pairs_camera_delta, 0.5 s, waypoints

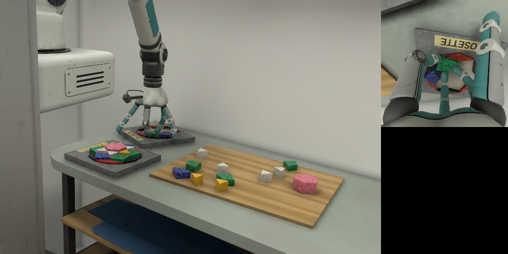R -131 12 1308, -6 96 27, 21 -25 94, 34, tips 0 -25 146, 100 -32 140, 17 22 147, -13 19 146, -89 -29 145. Base. Camera 416, 7 -96 -27

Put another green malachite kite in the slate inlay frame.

position x=+2 y=-14 z=-6 rotation rx=+0.0 ry=+4.6 rz=+1.5 grip=+8 thumb thumb_x=+0 thumb_y=-5 thumb_z=+1 index index_x=+6 index_y=-2 index_z=-5 middle middle_x=+0 middle_y=+2 middle_z=+0 ring ring_x=-4 ring_y=+5 ring_z=+0 little little_x=-16 little_y=-5 little_z=-9 | base forward=+0 left=+0 turn_left=+0.0
